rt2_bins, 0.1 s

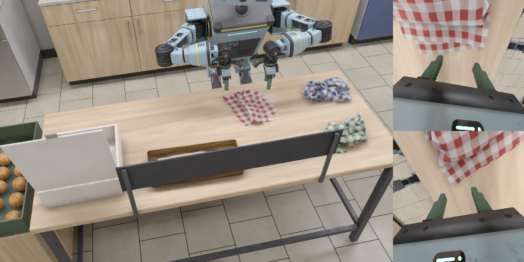R 420 -157 110, 6 4 -100, 99 -11 5, 56. L 457 69 109, 6 -2 -100, -98 18 -6, 67. Base. Camera 1966 -582 1386, -69 11 -71, 19 98 -3

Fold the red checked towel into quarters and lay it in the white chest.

0 125 129 123 129 130 140 125 118 123 122 126 130 136 87 128 128 128
